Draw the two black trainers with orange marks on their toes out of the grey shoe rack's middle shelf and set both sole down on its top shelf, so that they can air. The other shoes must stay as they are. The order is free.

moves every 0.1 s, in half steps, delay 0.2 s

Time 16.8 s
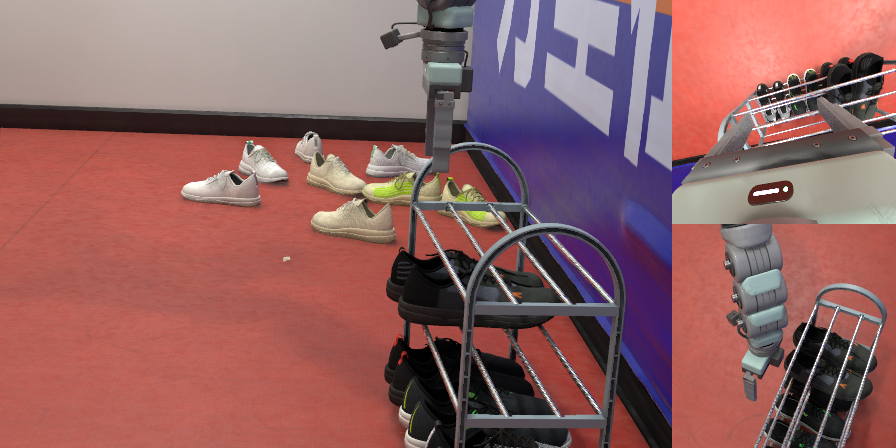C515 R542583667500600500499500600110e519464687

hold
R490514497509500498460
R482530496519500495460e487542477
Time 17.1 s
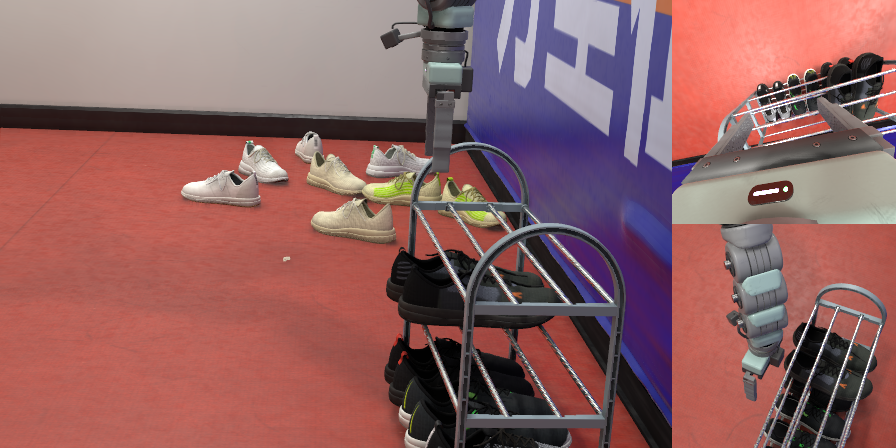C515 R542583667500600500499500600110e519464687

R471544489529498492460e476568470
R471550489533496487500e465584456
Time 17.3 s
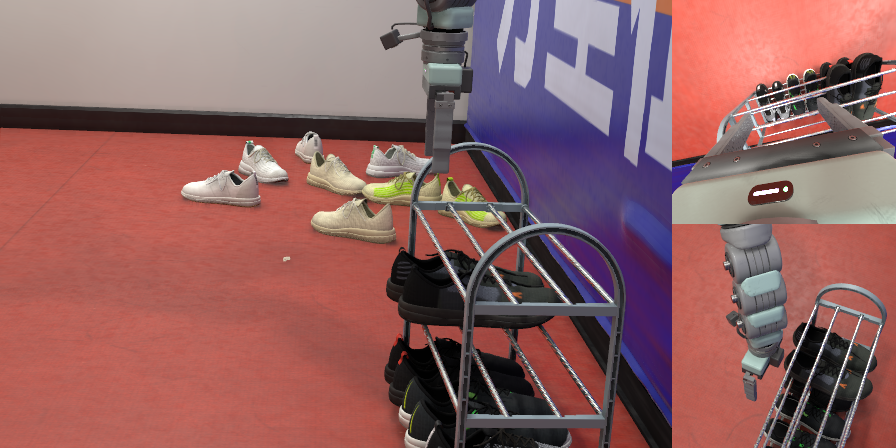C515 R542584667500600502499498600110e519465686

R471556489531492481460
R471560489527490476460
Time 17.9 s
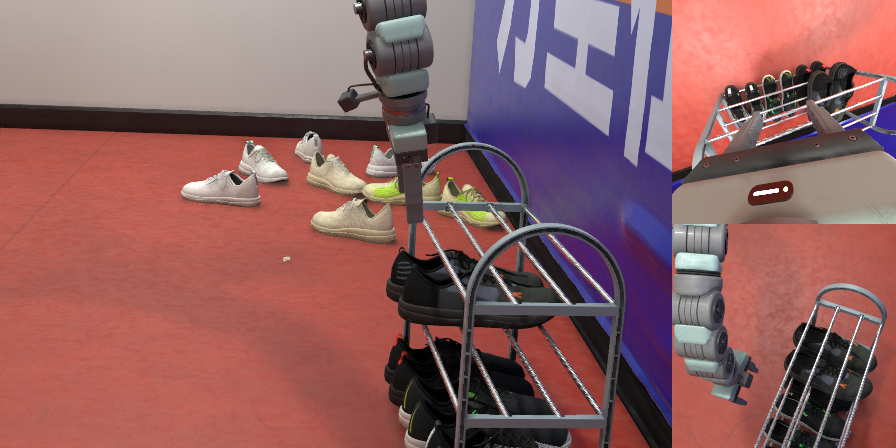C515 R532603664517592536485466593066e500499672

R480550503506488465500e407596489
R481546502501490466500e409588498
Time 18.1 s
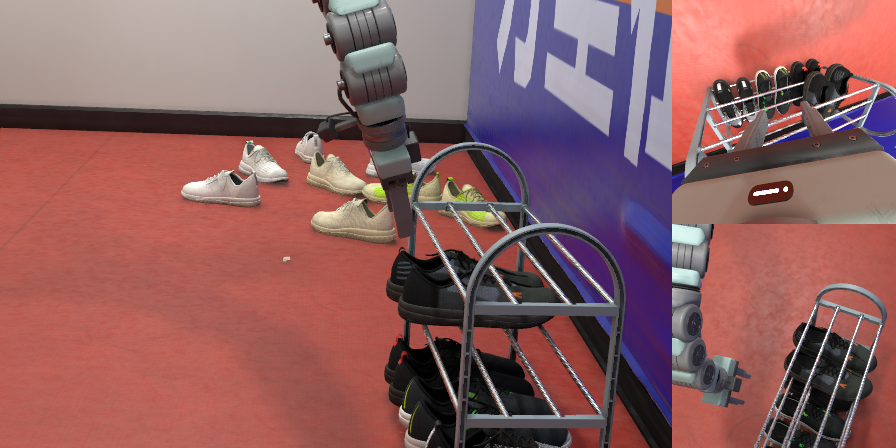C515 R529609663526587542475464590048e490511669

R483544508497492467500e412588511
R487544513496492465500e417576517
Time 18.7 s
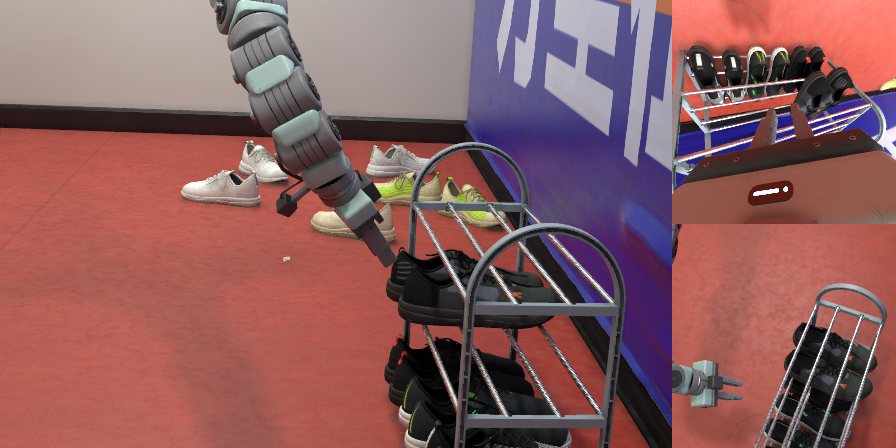C515 R524623668551573545454480586026e466536675

R504530553482504471500
R510526558482508474500
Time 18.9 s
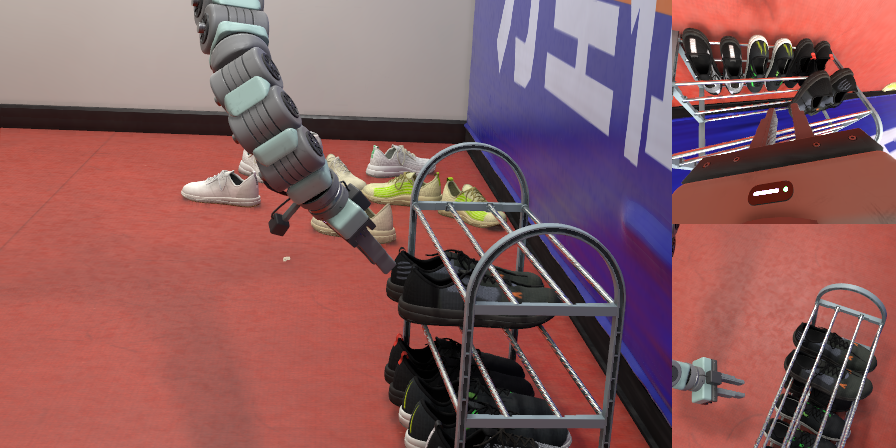C515 R524627672560568541451491587026e459545683

R515522564481510476500
R519518569481514479500
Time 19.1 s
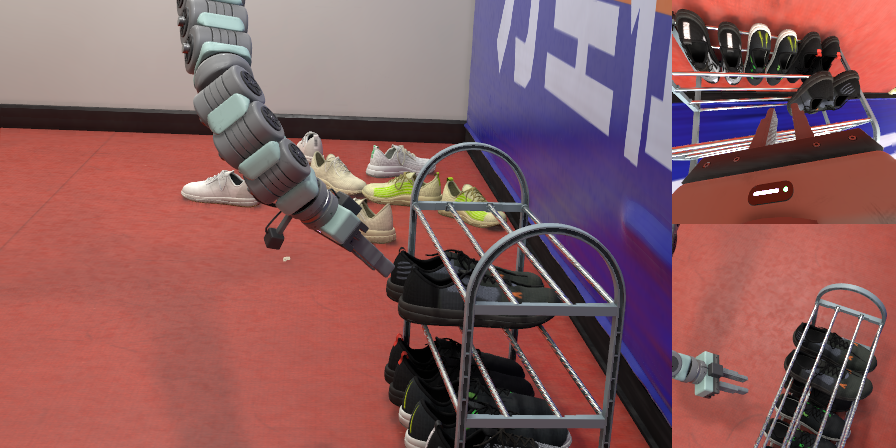C515 R525629678567564536451501587026e453554695

R522514577482516481500
R527512589483520485500
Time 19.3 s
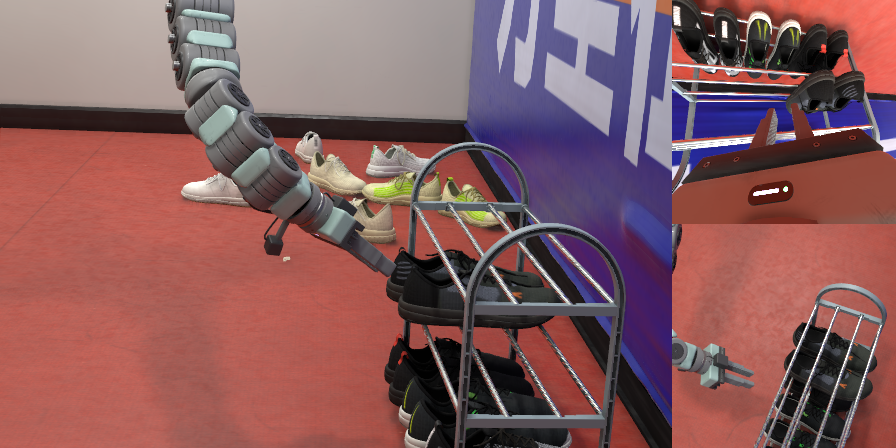C515 R526631684572561532453509588026e451557702

R530510593483524488500
R534506598484526492500
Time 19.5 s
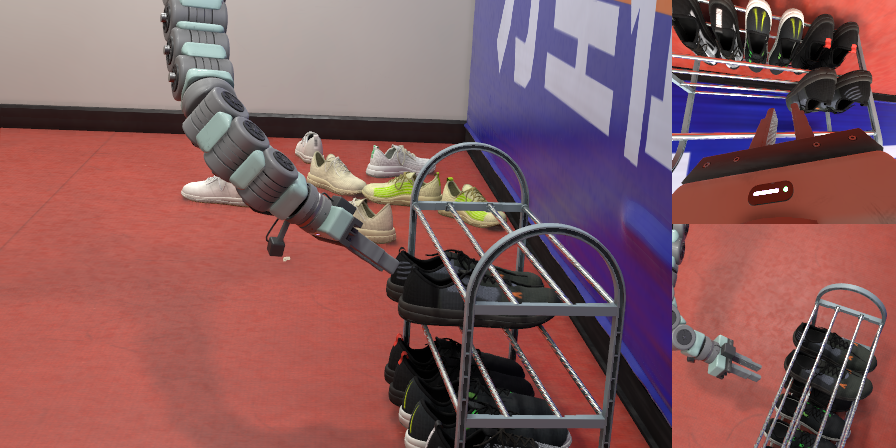C515 R529632692578558524459518589026e447563716

R533504594486528496500
R528500580488526497500
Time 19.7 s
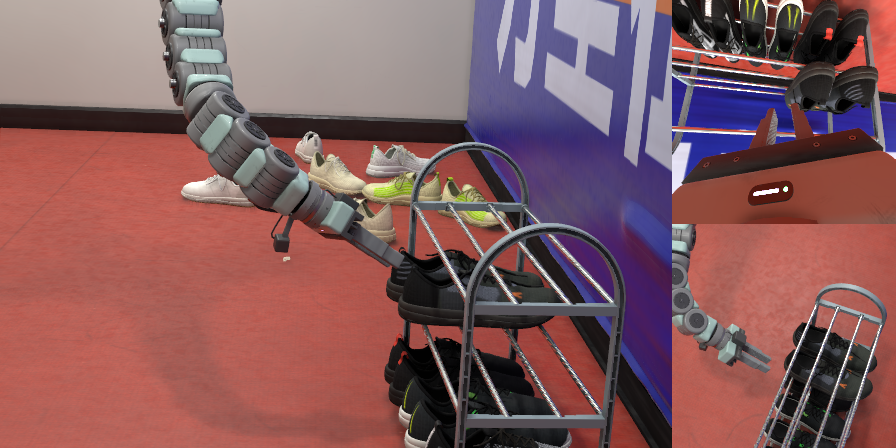C515 R532633702582555515467525591026e446567733

R519500559492522499500
R512502534494514499500
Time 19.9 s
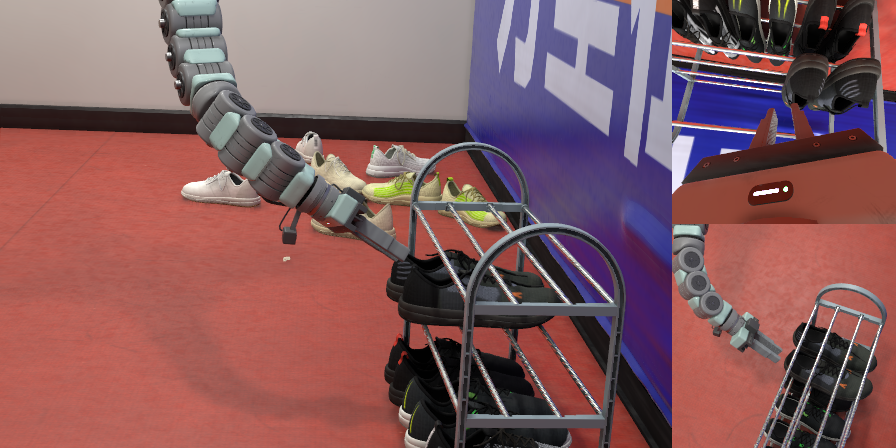C515 R535633712584554504476530592026e446568750

R507502512
hold
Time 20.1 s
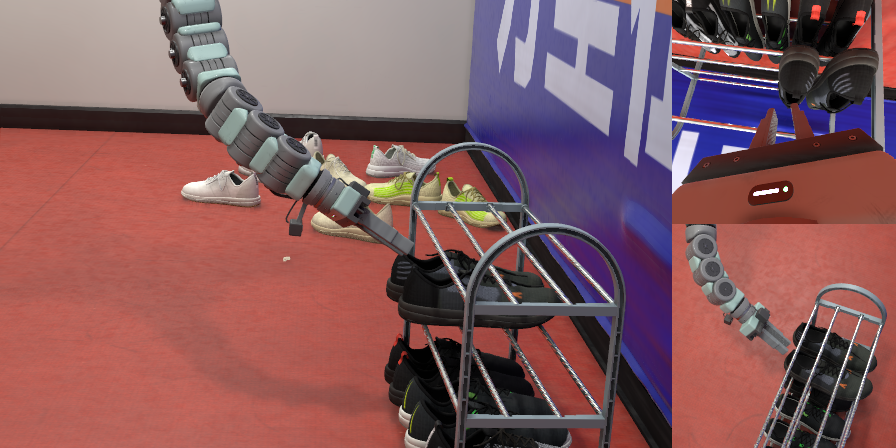C515 R538633720584554494485533593026e447567764

hold
hold
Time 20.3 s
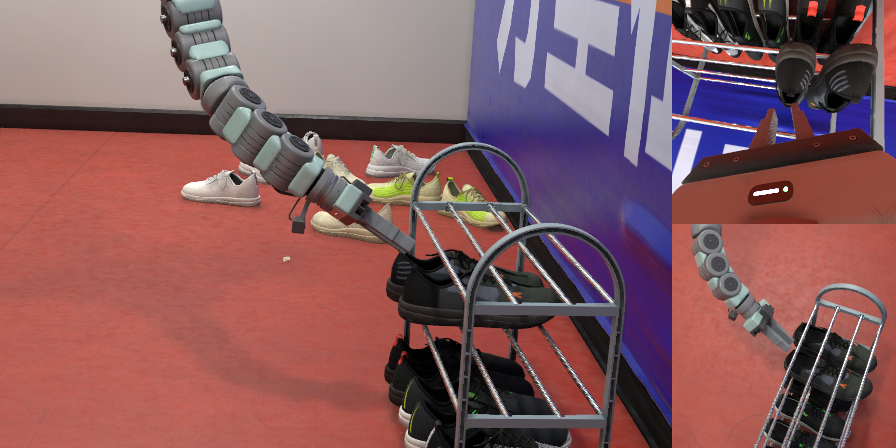C515 R538633721584554493486534593026e447567765

R517512499
R536524494500502500500
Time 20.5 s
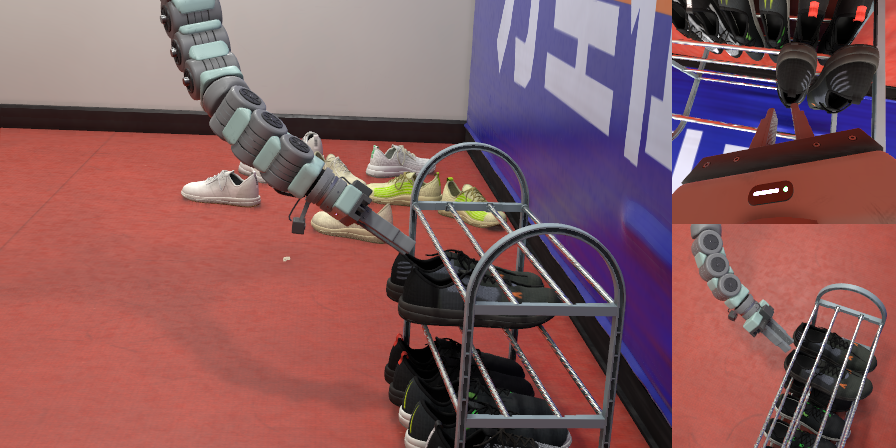C515 R538633721584554493486534593026e447567765

R554532491
R558538490
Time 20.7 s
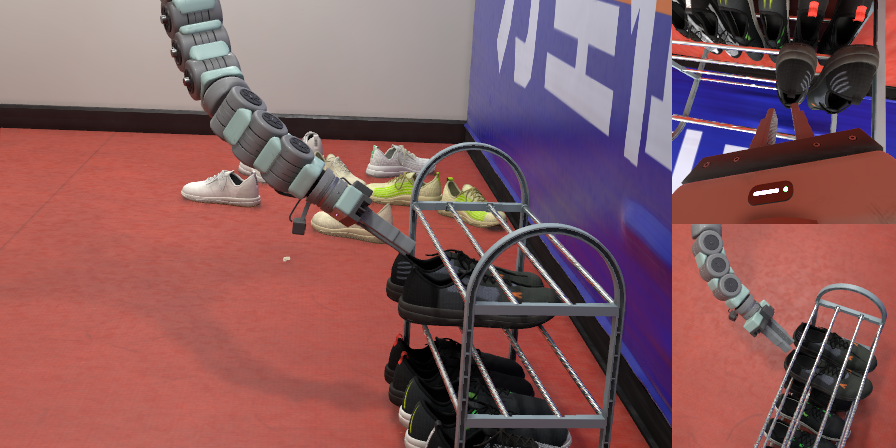C515 R540635721584554492486534593026e450568763

R551538490500502503500
R542534492
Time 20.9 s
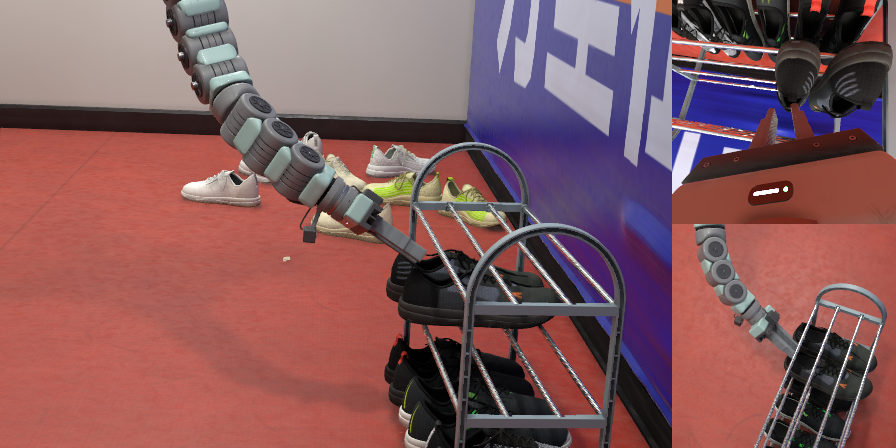C515 R545638720584553492487534593026e452568761

R535530496
R530528496
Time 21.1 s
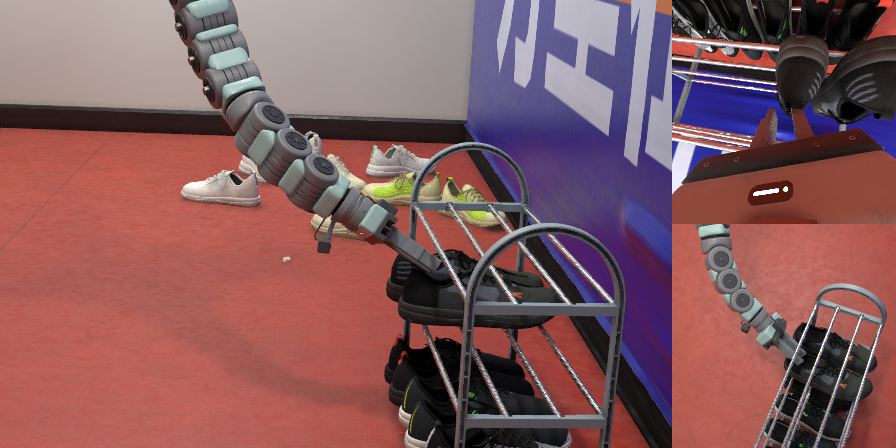C515 R552643719584553491488535593026e460569755

R529524492
R523522494
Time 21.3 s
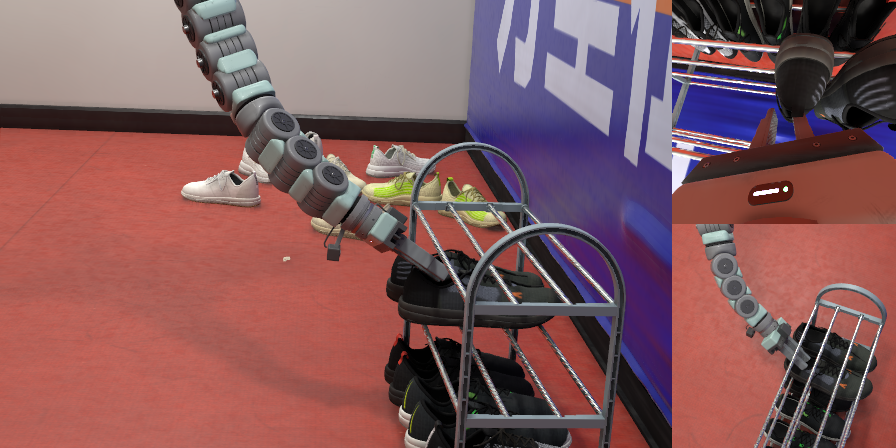C515 R556646718584553491488535593026e464569751

R513514497
hold
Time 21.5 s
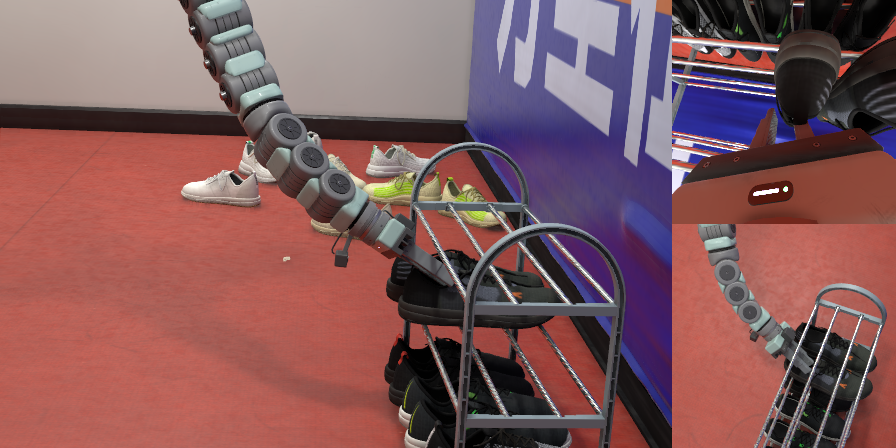C515 R558648718584554491488535593026e465569749

hold
hold
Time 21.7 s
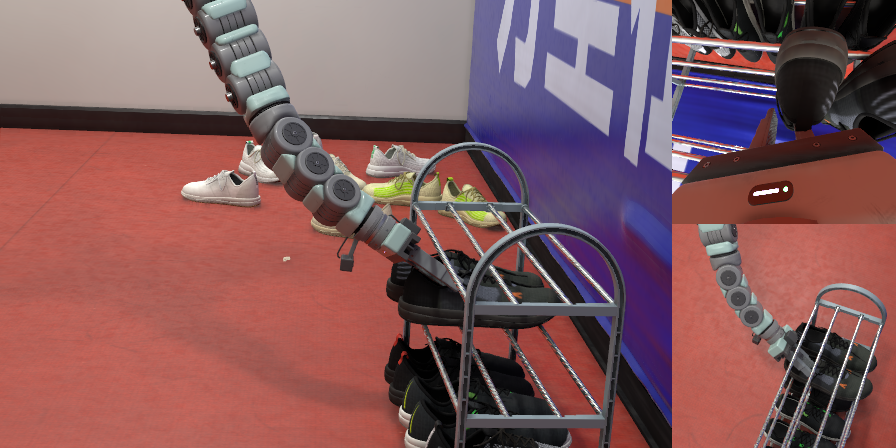C515 R560649717584554491488534593026e468568746

R498502501500500500475
hold
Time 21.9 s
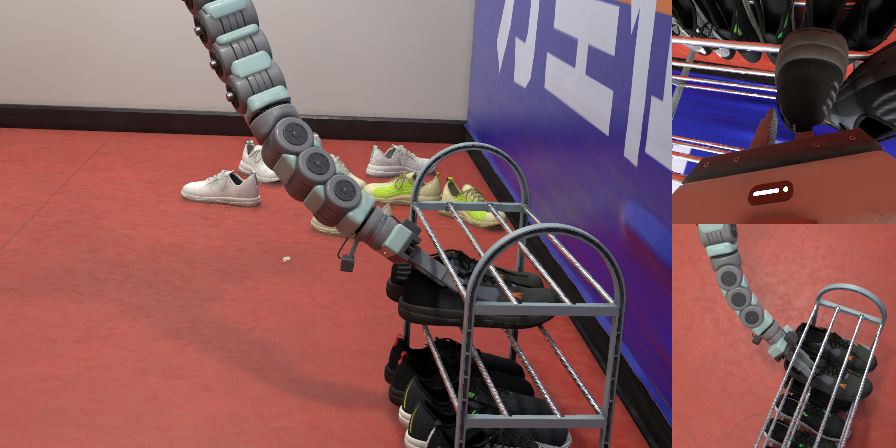C515 R560649717583554491488534593026e468568746

hold
hold
hold
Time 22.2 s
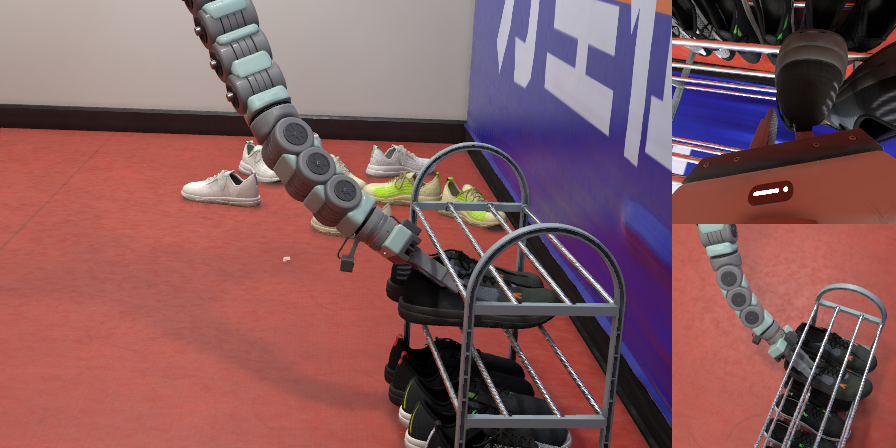C515 R560649717583555491488534593026e468568746

hold
hold
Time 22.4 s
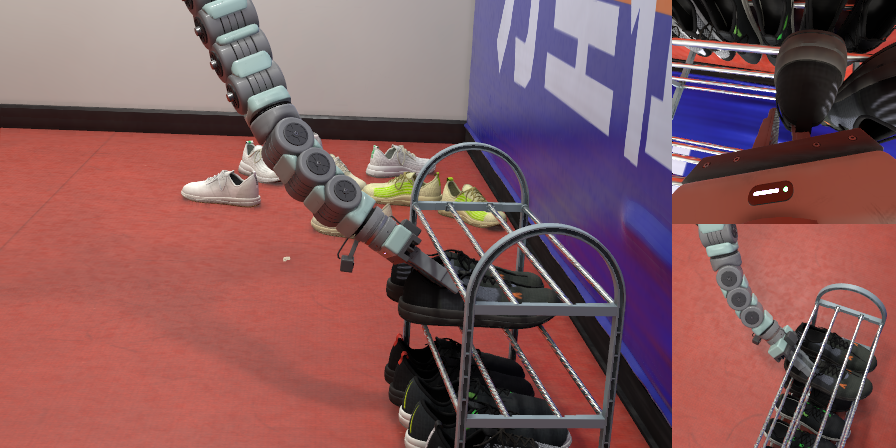C515 R560650717583555491488534593015e468568746

hold
R498498501
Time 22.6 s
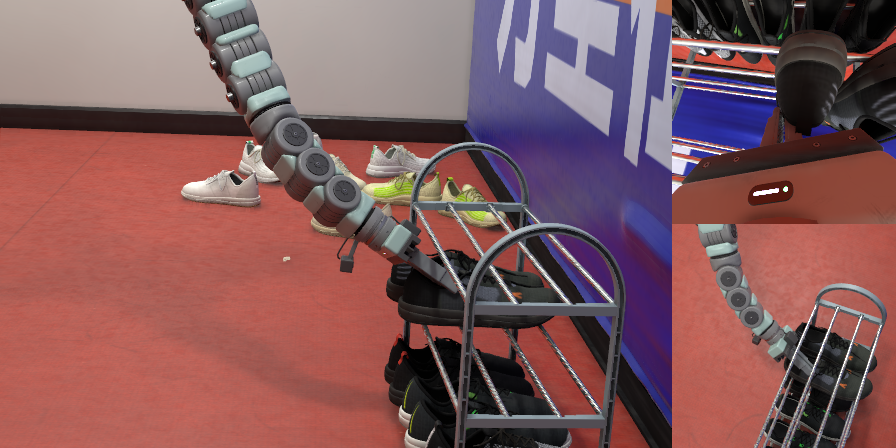C515 R560650717583554491488534593005e468569746

R477492493
R451484483
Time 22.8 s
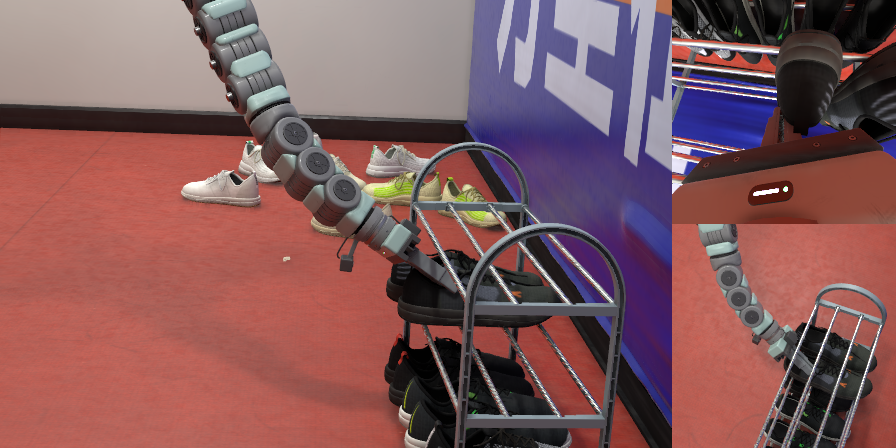C515 R560649717583555491488534593005e468568747

R426480477
R413478474500500497500
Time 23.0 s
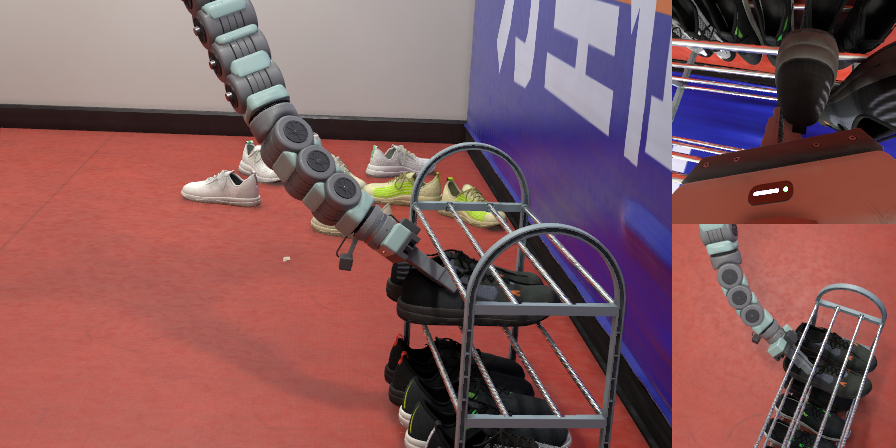C515 R558649717583555491487534593005e466569748

R406480477
R399484475e430502517
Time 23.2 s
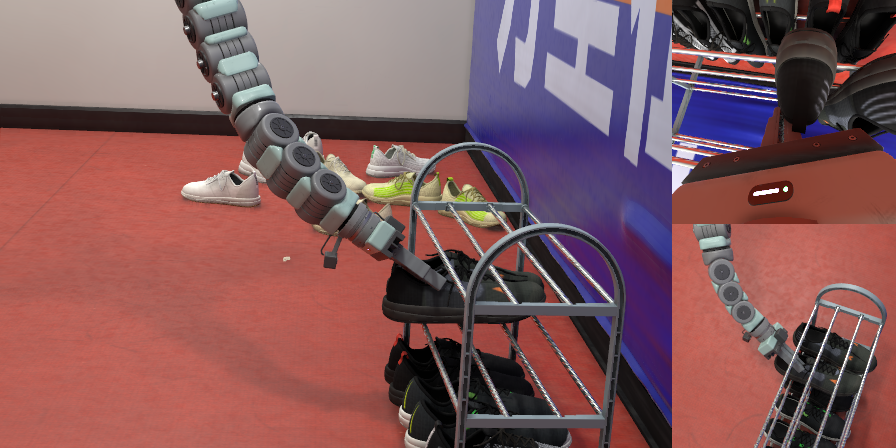C515 R550647714583555491487534593005e459570750

R393488477499502496500e433502515
R393488477e429500507
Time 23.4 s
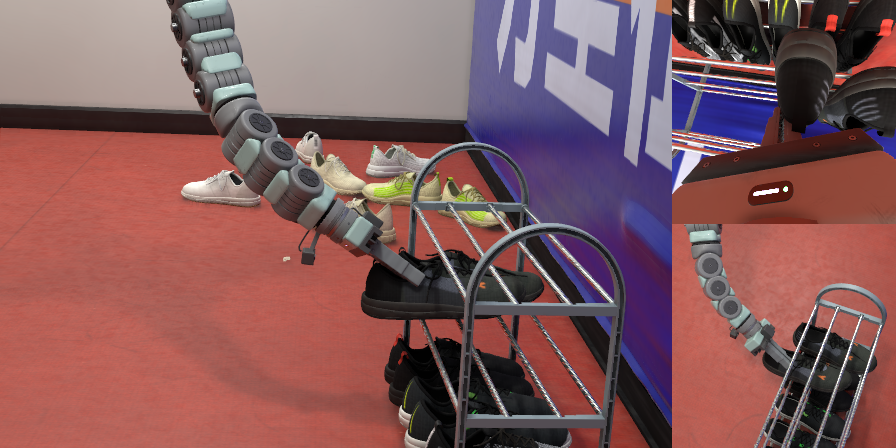C515 R537645711583555492487534593005e447570753

R396486475499502496500e429500500
R396482475501500494500e431496496
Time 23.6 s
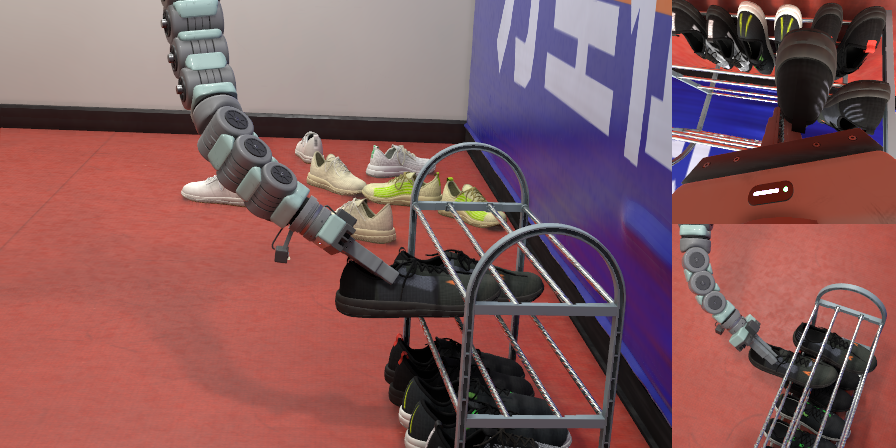C515 R526644709584554491488534593005e440570754

R396476472499500493500
R399470472500502490500
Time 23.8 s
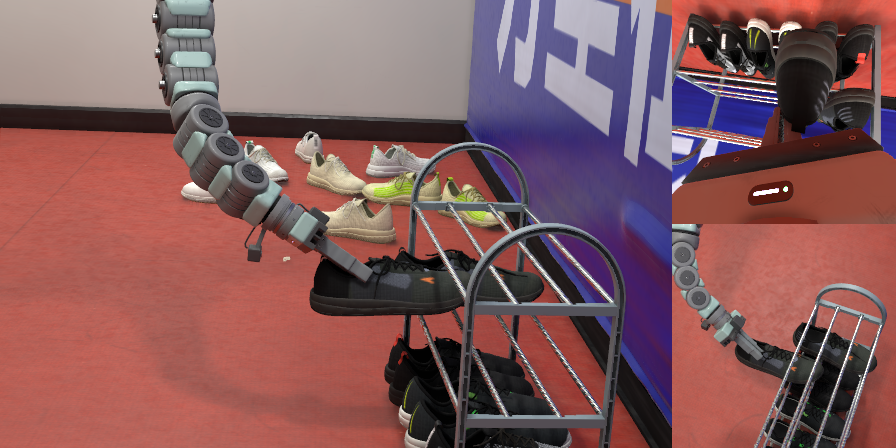C515 R515642707584553491488534593005e432570753

R405458470499502483500
R416442467498502478500
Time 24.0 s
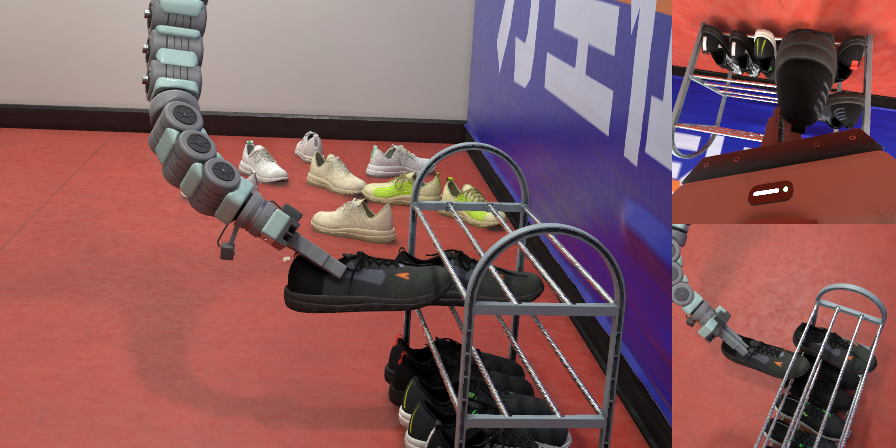C515 R506640705585552492488534593004e429569753

R442420465499502476500
R475402469500500474500
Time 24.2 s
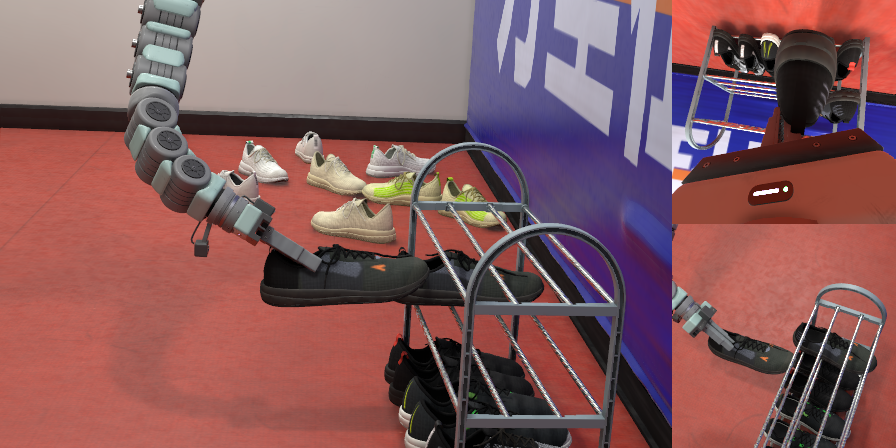C515 R496636702588547492490535593004e422568752

R516398475501500479500
R548404480499502486500
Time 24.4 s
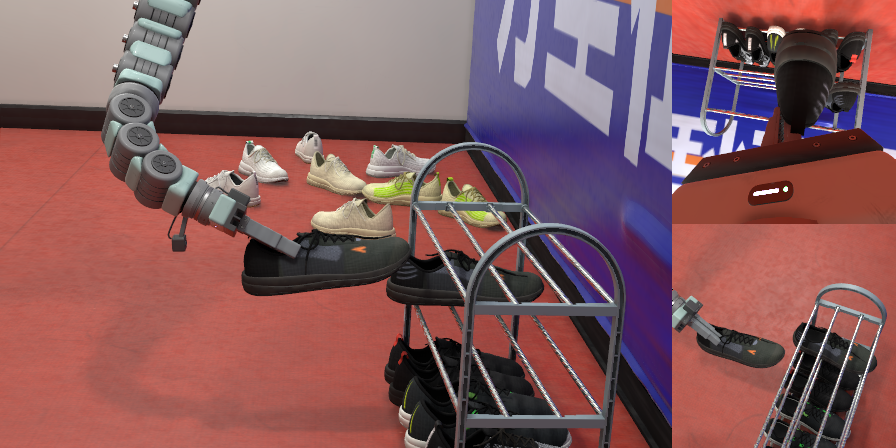C515 R488626698592538491494536593004e415566750

R578424492499500493500
R592446501500500500500
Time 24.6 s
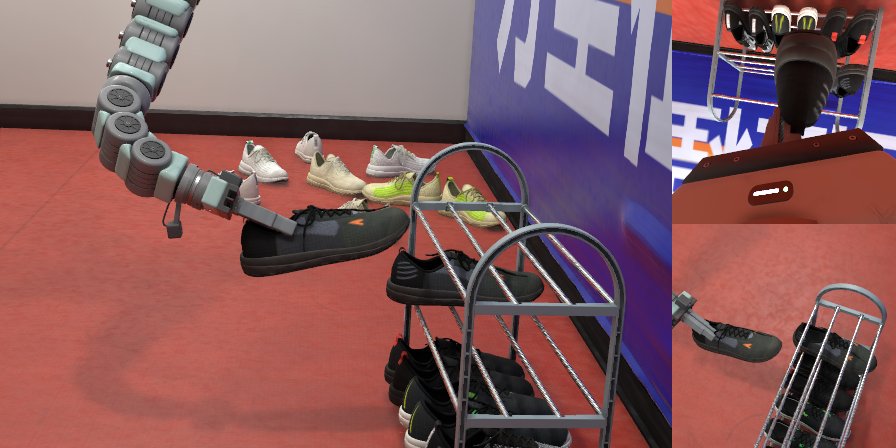C515 R489618696594534492495536593004e415565750

R600462500501500507500
R605468504500500510500
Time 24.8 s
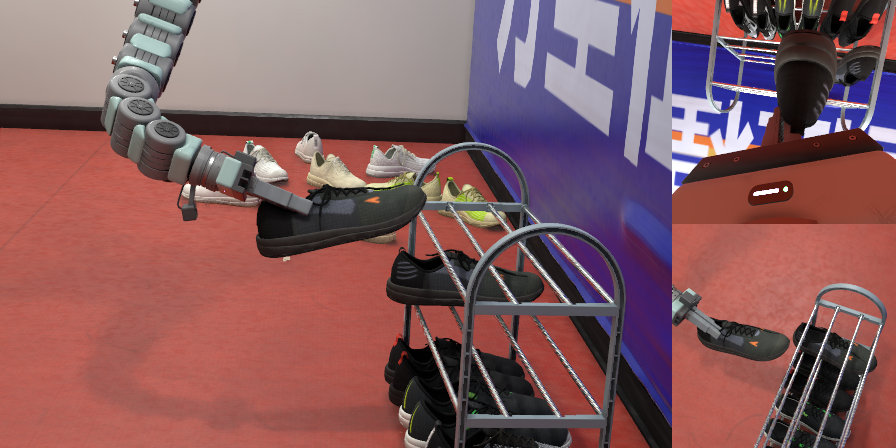C515 R497609695594533491496536593004e418564752

R606476505501500512500
R606480505501500512500
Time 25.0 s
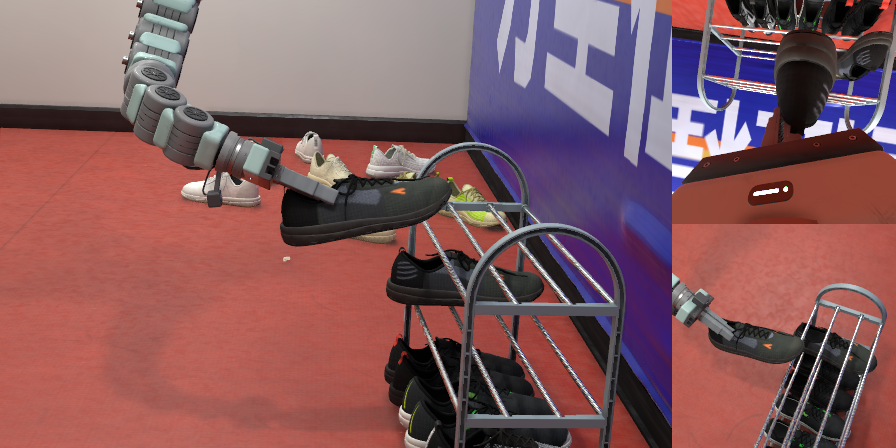C515 R508605696593536491495536593004e423563752

R607484507500500510500
R611490505500500510500
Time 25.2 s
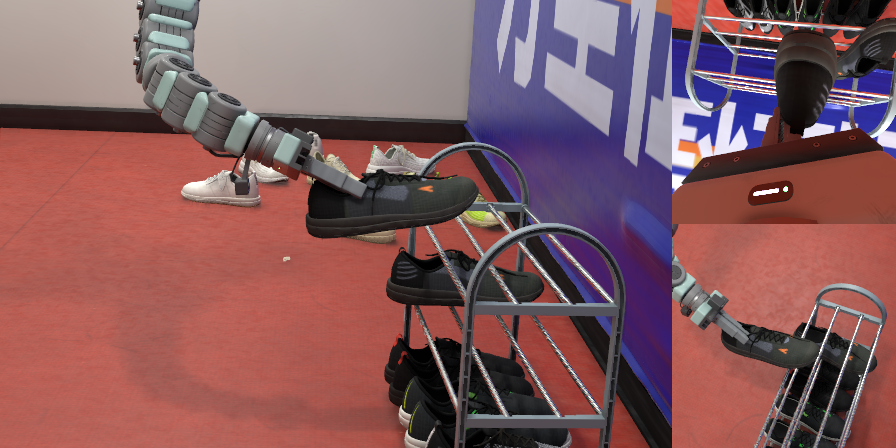C515 R519603696591541491493536593004e428562752

R610502507500500510500
R606508505500500510500e590498485
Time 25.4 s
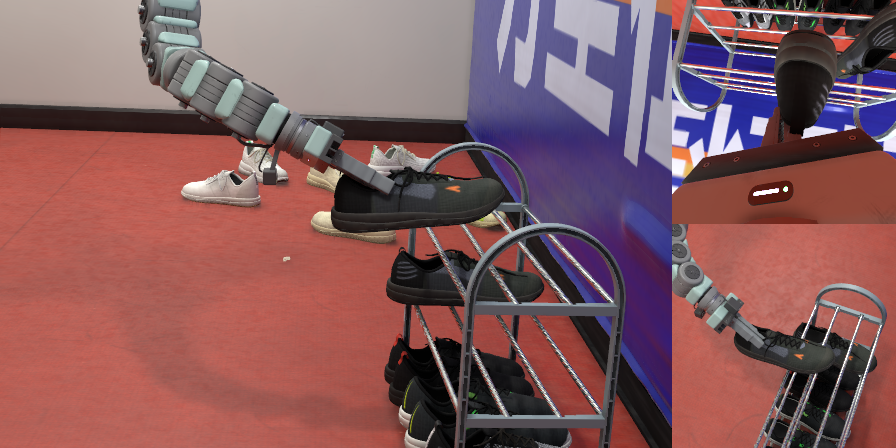C515 R533601697588546491491535593004e439561748

R596512506501500507500e587498487
R583516506502500506500
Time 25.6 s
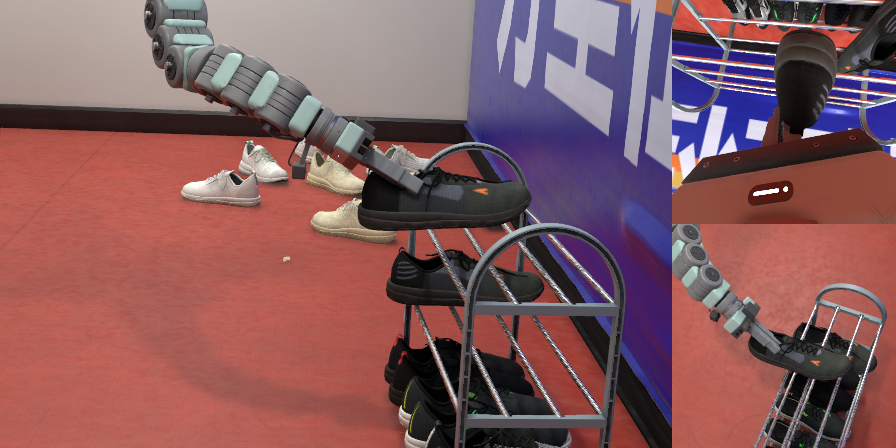C515 R542601698586550491490535593004e443561747

R556522507
R530524502
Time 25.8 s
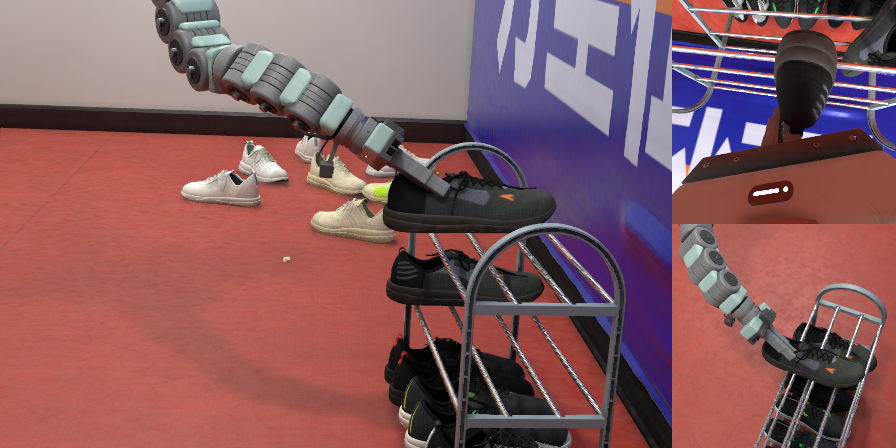C515 R554603698584553491489535593004e456560745

R511518501500500500500
hold
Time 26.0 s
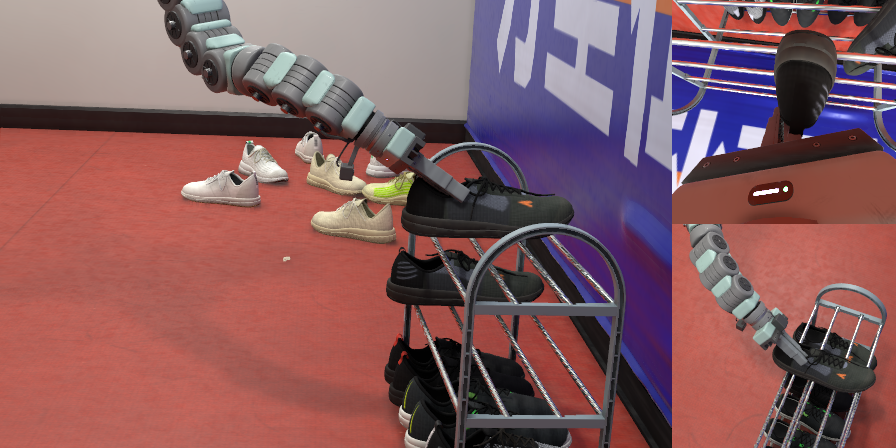C515 R560605699584554491488534593004e459561744

R501504502
hold
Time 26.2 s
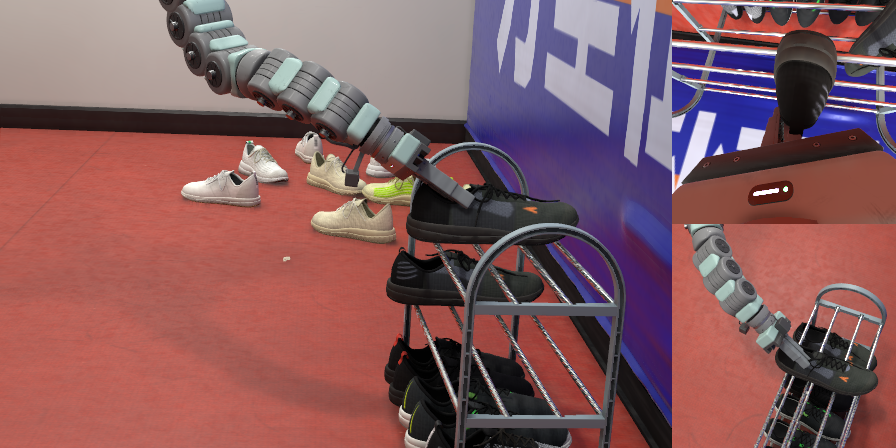C515 R560607699584554491488534593004e459561745

R501504502501500502524
hold
hold
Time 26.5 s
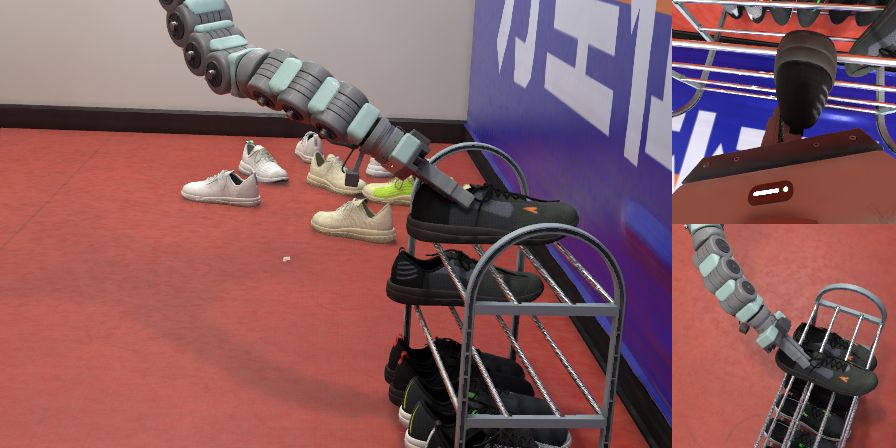C515 R560607699584554491488535593004e459561744

R502502499
hold
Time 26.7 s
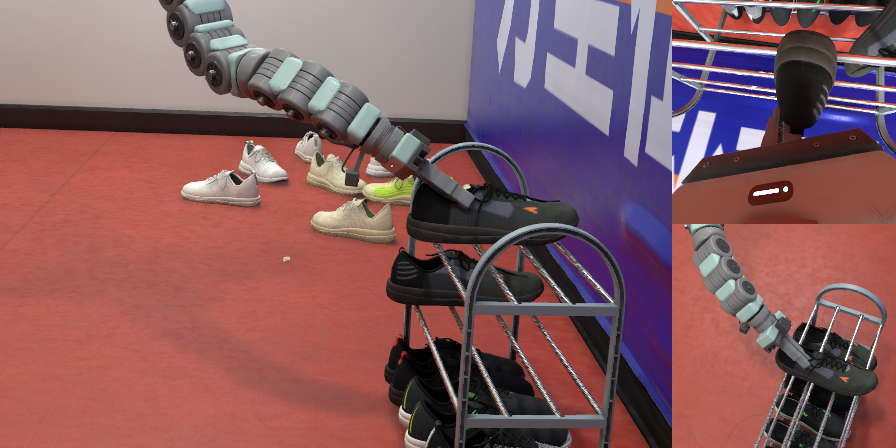C515 R560607699583554491488534593013e459561744

hold
R497498502
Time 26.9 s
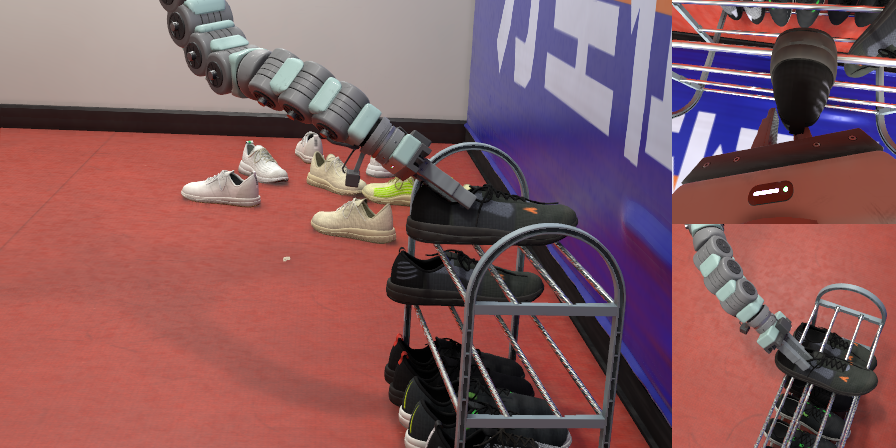C515 R561607699583554491488534593028e459561744

R486480508499500496500
R471460512499500493500
